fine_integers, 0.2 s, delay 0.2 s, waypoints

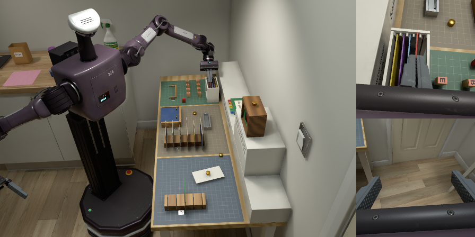R 288 -618 1080, 87 15 -46, 30 -92 25, 110. L 328 626 916, 44 -61 -67, -81 -58 0, 1. Base. Camera 1110 -780 1879, -47 63 -61, 82 56 -5
28847,-61789,108017,25701,6052,15932,11000,32772,62611,91553,22864,-11711,10243,80,0,0,0

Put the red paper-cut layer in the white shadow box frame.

28827,-61859,107981,25693,6046,15946,11000,32752,62606,91554,22835,-11780,10221,1280,7,-2,0
